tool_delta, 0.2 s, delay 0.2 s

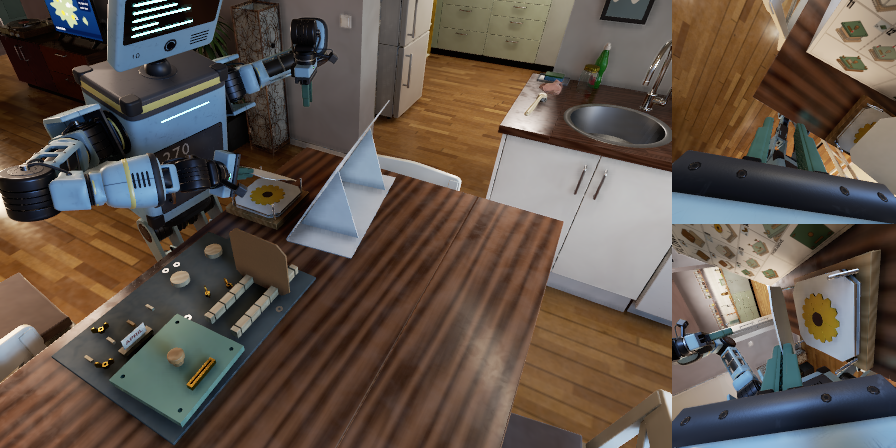R -241 624 999, 42 46 79, -21 89 -41, 1. L -94 563 1337, 1 100 -1, -17 -1 -99, 29. Base. Camera 780, 0 63 78, 100 0 0

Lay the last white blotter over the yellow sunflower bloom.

R499528523500500500499 L500500500 B500500500
